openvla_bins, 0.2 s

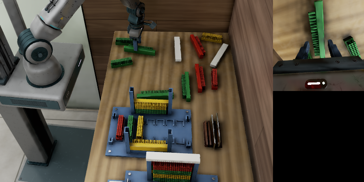R 5 -242 1652, 4 66 75, -26 73 -63, 52. Base. Camera 1928, -4 -66 -75

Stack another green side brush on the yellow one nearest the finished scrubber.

129 137 138 128 128 128 120 128 128 128
